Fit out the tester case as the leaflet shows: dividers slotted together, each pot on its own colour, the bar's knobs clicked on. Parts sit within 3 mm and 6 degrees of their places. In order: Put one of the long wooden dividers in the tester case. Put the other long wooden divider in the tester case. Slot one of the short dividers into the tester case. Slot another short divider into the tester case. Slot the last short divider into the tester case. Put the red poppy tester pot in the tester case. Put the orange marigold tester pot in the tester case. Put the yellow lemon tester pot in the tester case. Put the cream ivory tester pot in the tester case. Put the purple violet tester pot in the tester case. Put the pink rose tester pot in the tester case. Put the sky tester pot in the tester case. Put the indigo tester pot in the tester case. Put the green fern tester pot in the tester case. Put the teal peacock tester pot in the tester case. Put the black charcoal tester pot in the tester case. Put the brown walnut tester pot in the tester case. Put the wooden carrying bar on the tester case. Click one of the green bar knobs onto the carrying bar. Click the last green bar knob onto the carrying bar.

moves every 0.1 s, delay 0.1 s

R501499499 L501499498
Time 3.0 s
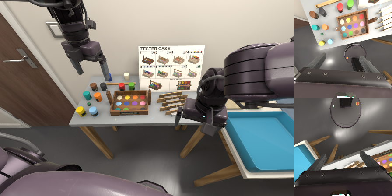C549 R542599299500600500404500529110e578486243 L448573342500600500596500471110e407497277 E517548

R501498499 L501497498
R501493498e500494502 L501493499e502493502
R500487498e500487502 L501486499e501486502
R500481499e499482502 L500480498e501481502
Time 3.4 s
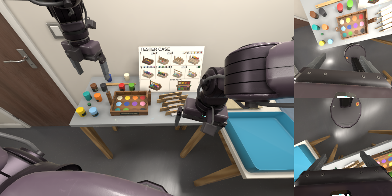C549 R542599299500600500404500529110e578487242 L448572342500600500596500471110e407498277 E517548

R501477498e500480500 L500476498e503479501
R501475499e500479499 L501475498e503478501
R501476499e500480500 L501476498e503478501
R501478499e500480501 L501478499e503479502
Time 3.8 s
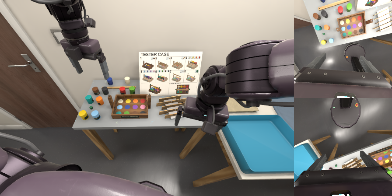C549 R542597300500600500404500529110e578487242 L448571341500600500596500471110e408498277 E517548

R501480498e499480502 L501479499e502480502
R500480498e499480502 L501479499e502480502
R500481498e500481503 L500481498e501481502
R501481499e500481503 L500481498e501481502
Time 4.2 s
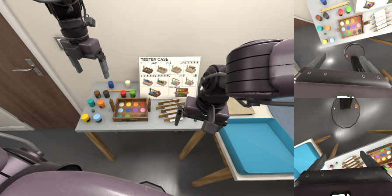C549 R542597299500600500404500529110e578487241 L448571342500600500596500471110e408497277 E517548

R501480499e499481502 L501479498e502480502
R501480498e499481502 L501480498e502480502
R501481498e500481502 L501480498e502480503
R501481498e500481503 L501480498e502480503
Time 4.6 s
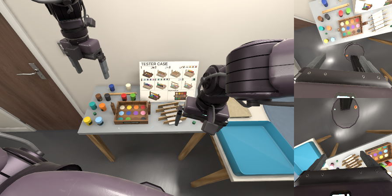C549 R542597299500600500404500529110e578487241 L448571341500600500596500471110e408497277 E517548

R500480499e499481503 L501480499e501480503
R500483499e499481504 L501483499e500481503
R501489498e499485506 L501488498e500485504
R501495498
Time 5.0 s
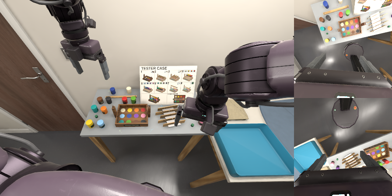C549 R542599299500600500404500529110e578487242 L448572342500600500596500471110e408498277 E517548

hold
hold
hold
hold
hold
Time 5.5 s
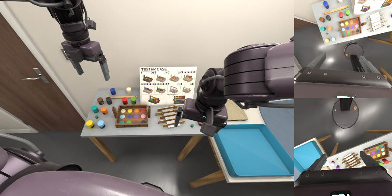C549 R542599299500600500404500529110e578486243 L448573341500600500596500471110e407497277 E517548

B503504503
B508512510
B514522518
B519531524
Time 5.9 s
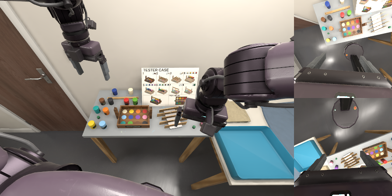C548 R542599300499600500404499529110e577486243 L448572342500600500596501471110e407497279 E517548

B524538530
B528545536
B531550540
B532553542
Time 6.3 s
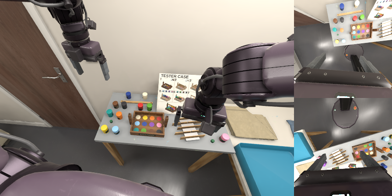C549 R542599300500600500404500529110e580486239 L448573342500600500596500471110e410497276 E517548

B533555543
B533555543
B533553542
B531550541
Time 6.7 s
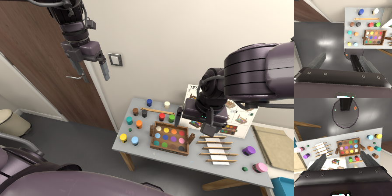C549 R542599299500600500404500529110e581486238 L448572341500600500596500471110e410497276 E517548

B528545536
L502498497 B524539531
B519532525
B514523519
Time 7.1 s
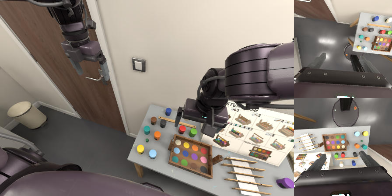C549 R543599298500600499404500529110e581486238 L449573341500600499596499471110e410497275 E517548

B509513511
hold
hold
hold
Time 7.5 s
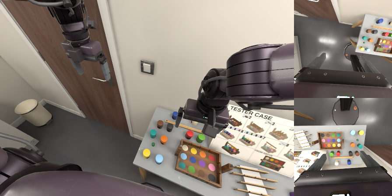C549 R543599298500600500404500529110e580486241 L449572341500600500596500471110e408497276 E517548

hold
hold
hold
hold
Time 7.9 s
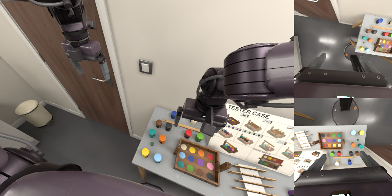C548 R542599299500600500404500529110e578486243 L448572342500600500596500471110e407497278 E517548

hold
hold
hold
L501499498 E497502
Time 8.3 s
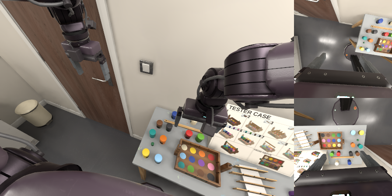C549 R542599299500600500404500529110e578486242 L448572341500600500596500471110e407497277 E517548

E480516
E455536
E436552
E437551
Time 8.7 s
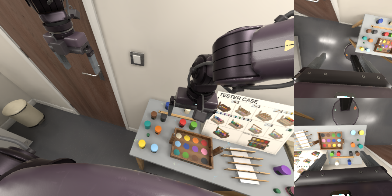C554 R534597305500600500402500518110e576484252 L436571336500600500598500482110e403495267 E511553

E458534
hold
hold
hold
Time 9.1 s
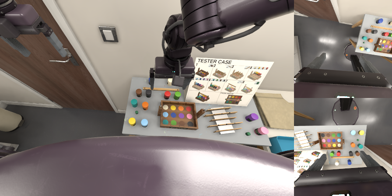C562 R520595312500600500400500500110e571481268 L418568325500600500600500500110e397493251 E500562

hold
hold
hold
R504501499500504500460e505505507
R508503500500509500460e513509513
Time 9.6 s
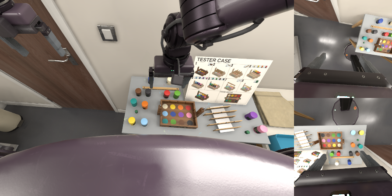C562 R520595312500600500400500499110e571481268 L417568324500600500600500501110e397493251 E500562

R511505502500513500460e517511515
R514507503500516500500e518513515
R515508503500518500460e521516516
R515508502500519500460e523519516
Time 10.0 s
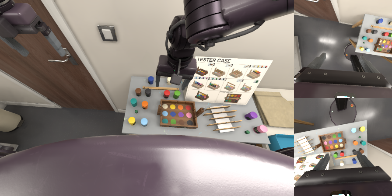C562 R524597313500600499402500518080e578486274 L417568324500600500600500501110e397493251 E500562

R514507502500519500460e523522516
R514507502501518500467e522522514
R515507502501518500500e516516509
R515507502500518500500e514515507
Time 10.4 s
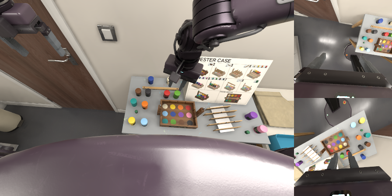C562 R530600315500600500411500546025e589495280 L417568324500600500600500501110e397493251 E500562

R515508502500518500500e515518508
R514508503500518500500e516520508
R514507503500518500500e515520507
R515507503500519499500e513516504
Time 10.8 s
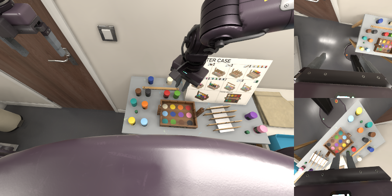C562 R536604316500600500427500569020e597503283 L417568324500600500600500501110e397493251 E500562

R514507503500519499500e513518505
R514507502500518500500e513518503
R514507502501518500500
R514508502501518500500
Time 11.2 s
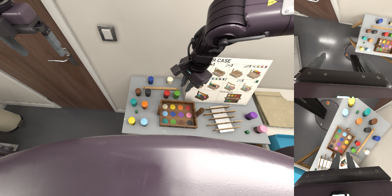C562 R542607318500600499450501587020e603511284 L417568324500600500600500501110e397493250 E500562

R514507502500518500500
R514507503500519500500
R514508502500518500500
R514508501500518500500
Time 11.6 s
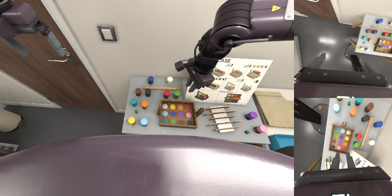C562 R549611320500600500477500597020e607515282 L417568324500600500600500501110e397493251 E500562

R515507502500518500500
R515507502500518500500
R514507501500519500500
R514507500500519499500e505504497
